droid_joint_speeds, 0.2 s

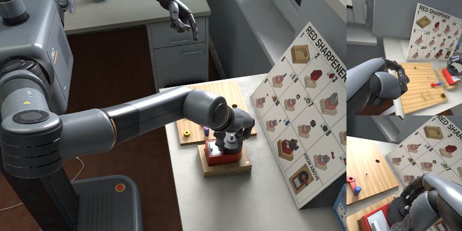R joints 101 94 -112 121 90 -32 17, 566 -270 969, -1 1 -100, 86 51 -1, 53, tips 16 11 124, 27 80 125, 6 80 125, -13 42 57. L joints 39 92 -40 117 -58 45 -134, 471 113 1066, -27 -77 -58, -93 7 35, 0, tips 35 -77 94, 29 -110 121, 6 -40 65, -13 -37 60. Torso joints 623. Base. Camera 389 -866 1690, 3 70 -71, 99 -12 -7

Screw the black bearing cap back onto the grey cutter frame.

[-0.16, 0.02, -0.03, 0.31, -1.68, -0.35, 2.45, 0.60, 0.000, 0.000, 0.000, 0.000, 0.000, 0.000, 0.000, 0.000, 0.000, 0.000, 0.000, 0.000, -0.02, 0.01, 0.01, 0.00, 0.02, -0.01, -0.02, 1.00, 0.000, 0.000, 0.000, 0.000, 0.000, 0.000, 0.000, 0.000, 0.000, 0.000, 0.000, 0.000, 0.000, 0.000, 0.000, 0.00]
